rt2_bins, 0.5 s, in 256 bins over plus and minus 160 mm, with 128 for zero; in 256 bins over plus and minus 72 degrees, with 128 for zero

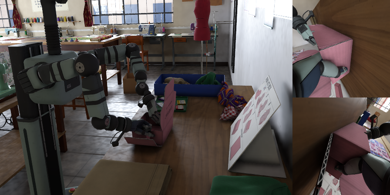R 555 -102 45, 91 -1 -41, 1 100 0, 0, tips 13 35 105, 14 44 105, 5 38 53, -9 37 47. L 553 102 27, 72 17 -67, -6 98 18, 5, tips 15 -37 103, 17 -55 104, 4 -55 103, -10 -54 101. Base. Camera 869 -1232 577, -27 92 -29, 96 27 -4

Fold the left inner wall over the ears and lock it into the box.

0 128 128 128 128 128 128 254 128 128 128 128 128 128 128 128 128 128 128 128 128 128 135 114 128 128 255 127 135 132 128 123 130 128 126 129 128 128 128 128 128 128
